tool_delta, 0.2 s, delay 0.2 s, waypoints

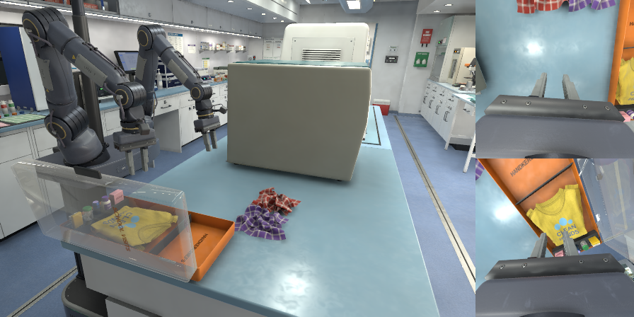R -299 347 845, 0 100 1, -74 1 -68, 32. L -101 376 1160, 17 98 -11, -54 0 -84, 32. Base. Camera 579, 1 34 94, 100 -2 0

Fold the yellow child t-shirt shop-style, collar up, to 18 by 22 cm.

R497502500500500500500 L497501498500500501500 B448500500
